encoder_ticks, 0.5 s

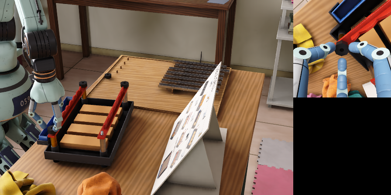R joints 41 28 90 8 55 -74, 390 -351 916, 0 0 -100, 88 47 0, 28, tips 0 -22 147, 19 11 147, -19 11 147. Torso joints 211. Base. Camera 1010 -1247 1585, -30 82 -48, 94 33 -1
2517,2365,3068,2141,2675,1209,28,0,-22,147,19,11,147,-19,11,147,211,0,0,2048

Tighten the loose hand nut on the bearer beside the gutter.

2518,2365,3068,2141,2675,532,29,0,-22,147,19,12,147,-20,11,146,211,0,0,2048
